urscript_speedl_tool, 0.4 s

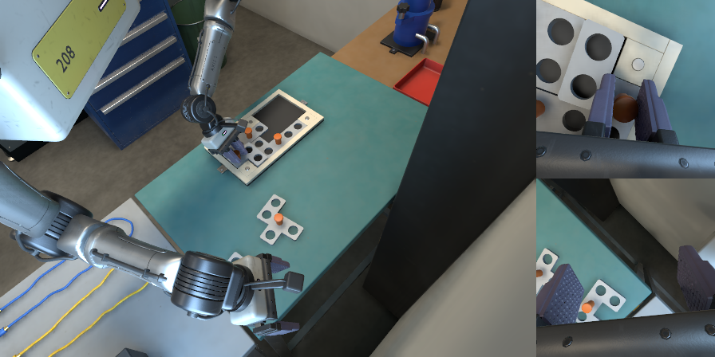R -53 611 154, 57 82 7, 12 0 -99, 94. L -184 770 592, 44 86 -25, -55 4 -83, 23. Base. Camera 820, -10 83 54, 99 12 0

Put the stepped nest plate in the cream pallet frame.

speedl(in_tool([0.000, 0.000, 0.000, 0.00, 0.00, 0.00]), a=5) # right
rq_move(0) # right
speedl(in_tool([-0.002, 0.001, 0.010, 0.00, 0.00, 0.00]), a=5) # left
rq_move(255) # left
set_base([0.000, 0.000, 0.000])
